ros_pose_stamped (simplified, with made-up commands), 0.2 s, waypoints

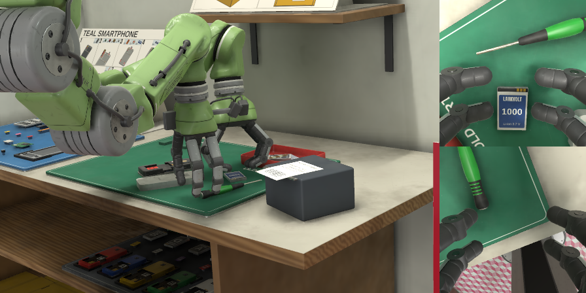R 381 -88 872, 0 0 -100, -41 -91 0, 64, tips 18 -40 146, 18 40 146, -18 40 146, -18 -40 147. L 526 -52 851, -11 -18 -98, -86 51 0, 35, tips 18 26 131, 18 -25 131, -18 -26 130, -18 26 131. Base. Camera -476 -1014 1245, 68 69 -24, 70 -71 -7
right_pose: {position: {x: 0.3805, y: -0.0882, z: 0.8724}, orientation: {x: 0.977, y: -0.212, z: -0.001, w: 0.000}}
right_gripper: {position: 0.0644}
right_thumb: {thumb_x: 0.0183, thumb_y: -0.0403, thumb_z: 0.1462}
right_index: {index_x: 0.0184, index_y: 0.0401, index_z: 0.1463}
right_middle: {middle_x: -0.0184, middle_y: 0.0396, middle_z: 0.1465}
right_ring: {ring_x: -0.0184, ring_y: -0.0398, ring_z: 0.1467}
left_pose: {position: {x: 0.5256, y: -0.0516, z: 0.8505}, orientation: {x: 0.491, y: -0.865, z: 0.051, w: 0.092}}
left_gripper: {position: 0.0350}
left_thumb: {thumb_x: 0.0185, thumb_y: 0.0256, thumb_z: 0.1307}
left_index: {index_x: 0.0184, index_y: -0.0253, index_z: 0.1307}
left_middle: {middle_x: -0.0184, middle_y: -0.0256, middle_z: 0.1304}
left_ring: {ring_x: -0.0184, ring_y: 0.0258, ring_z: 0.1310}
base: {forward: 0.0000, left: 0.0000, turn_left: 0.000}

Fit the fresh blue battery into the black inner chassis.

right_pose: {position: {x: 0.3802, y: -0.0881, z: 0.8726}, orientation: {x: 0.977, y: -0.212, z: -0.001, w: 0.001}}
right_gripper: {position: 0.0646}
right_thumb: {thumb_x: 0.0183, thumb_y: -0.0404, thumb_z: 0.1462}
right_index: {index_x: 0.0184, index_y: 0.0402, index_z: 0.1461}
right_middle: {middle_x: -0.0184, middle_y: 0.0397, middle_z: 0.1464}
right_ring: {ring_x: -0.0184, ring_y: -0.0404, ring_z: 0.1463}
left_pose: {position: {x: 0.5252, y: -0.0520, z: 0.8497}, orientation: {x: 0.489, y: -0.866, z: 0.051, w: 0.092}}
left_gripper: {position: 0.0346}
left_index: {index_x: 0.0184, index_y: -0.0251, index_z: 0.1308}
left_middle: {middle_x: -0.0184, middle_y: -0.0262, middle_z: 0.1303}
left_ring: {ring_x: -0.0184, ring_y: 0.0257, ring_z: 0.1311}
